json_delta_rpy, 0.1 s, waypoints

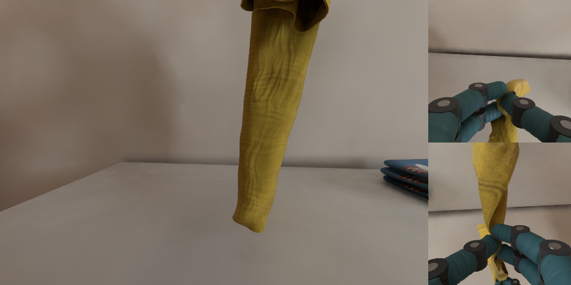R 391 -33 1265, 52 -1 -85, 1 100 0, 0, tips 0 -9 144, 12 1 146, -12 3 146. L 549 -34 1268, 56 0 -83, -1 -100 -1, 0, tips 0 8 145, 12 -1 146, -12 -3 146. Base. Head 6 9. Camera 189 9 977, 98 10 -15, 10 -100 0

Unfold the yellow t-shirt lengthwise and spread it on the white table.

{"right": {"position": {"x": -0.8, "y": -0.1, "z": 0.6}, "thumb": {"thumb_x": 0.0, "thumb_y": 22.2, "thumb_z": -12.7}, "index": {"index_x": 0.0, "index_y": -16.9, "index_z": -9.9}, "middle": {"middle_x": 0.0, "middle_y": -18.9, "middle_z": -10.7}}, "left": {"position": {"x": 0.2, "y": -0.5, "z": 0.3}, "thumb": {"thumb_x": 0.0, "thumb_y": -23.4, "thumb_z": -13.8}, "index": {"index_x": 0.0, "index_y": 17.3, "index_z": -9.6}, "middle": {"middle_x": 0.0, "middle_y": 17.9, "middle_z": -9.9}}, "base": {"forward": 0.0, "left": 0.4, "turn_left": 0.0}, "head": {"pan": -0.4, "tilt": 0.5}}
